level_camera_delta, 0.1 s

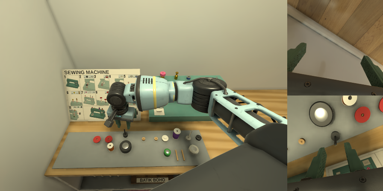R -96 522 344, 0 100 0, -99 0 17, 37. L -319 1019 -242, -12 99 -2, 37 3 -93, 110. Base. Head -22 43. Camera 1391, 0 68 73, 100 0 0

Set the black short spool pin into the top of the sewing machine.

R499515499500487501500 L500500500 B500500500
